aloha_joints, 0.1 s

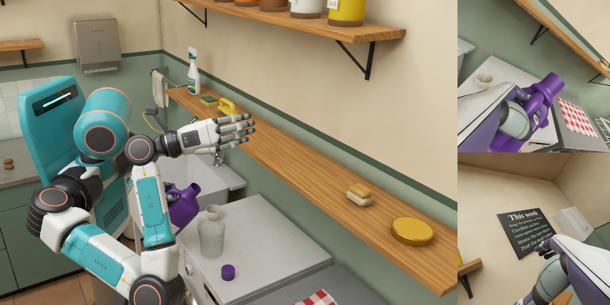R joints 68 16 -22 137 22 -88 100, 434 -13 842, 52 85 -8, 79 -44 43, 93, tips 15 -10 122, 21 103 119, 4 105 123, -13 105 119, -28 101 98. L joints -22 -11 98 113 89 -100 10, 65 436 277, 70 -62 -36, -57 -78 25, 0, tips 16 -51 114, 24 -51 119, 7 -36 106, -10 -34 99, -19 -38 98. Torso joints 678. Camera 665 -872 1202, -24 86 -44, 96 27 0
[-0.377, -0.193, 1.711, 1.975, 1.558, -1.742, 0.175, 0.00, 0.016, -0.051, 0.114, 0.024, -0.051, 0.119, 0.007, -0.036, 0.106, -0.010, -0.034, 0.099, -0.019, -0.038, 0.098, 1.188, 0.278, -0.382, 2.393, 0.383, -1.540, 1.747, 1.00, 0.015, -0.010, 0.122, 0.021, 0.103, 0.119, 0.004, 0.105, 0.123, -0.013, 0.105, 0.119, -0.028, 0.101, 0.098, 0.678]

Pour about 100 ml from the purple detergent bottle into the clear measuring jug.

[-0.402, -0.195, 1.671, 2.052, 1.430, -1.728, 0.233, 0.00, 0.015, -0.063, 0.108, 0.021, -0.040, 0.113, 0.010, -0.027, 0.093, -0.010, -0.033, 0.099, -0.016, -0.034, 0.095, 1.188, 0.281, -0.376, 2.393, 0.388, -1.539, 1.746, 1.00, 0.015, -0.010, 0.122, 0.021, 0.103, 0.119, 0.004, 0.105, 0.123, -0.013, 0.105, 0.119, -0.028, 0.101, 0.098, 0.677]
